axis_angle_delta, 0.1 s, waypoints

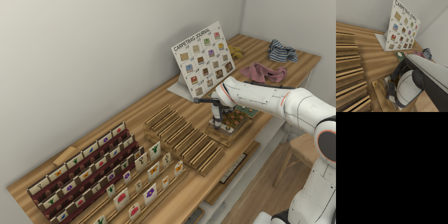R 507 -272 865, 0 1 -100, 58 -81 -1, 0, tips 25 51 154, 26 82 156, 9 64 89, -14 60 80, -31 59 72. Base. Camera 92 475 1634, 52 -56 -65, -75 -66 -3

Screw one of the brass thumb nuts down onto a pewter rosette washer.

position: -0.1 0.1 0.0; rotation: -0.06 0.07 -1.00 5.7; gripper: 0.1; thumb: 0.1 0.9 -0.4; index: 0.1 -1.0 -0.5; middle: 0.0 0.0 0.0; ring: 0.0 0.0 0.0; little: 0.1 -0.1 0.0
base: 0.0 0.0 0.0
